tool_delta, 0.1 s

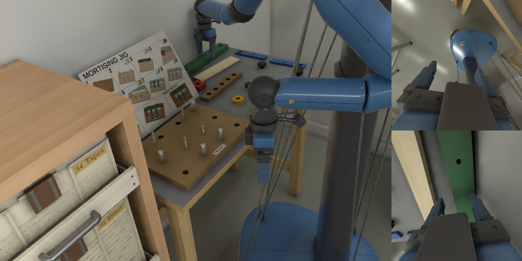R -30 743 1652, -2 100 2, -79 -3 61, 64. L 109 671 752, 0 100 0, 15 0 99, 94. Base. Camera 1596, -6 58 81, 99 11 0

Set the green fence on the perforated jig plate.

R499506505491500500500 L500500500 B500500500
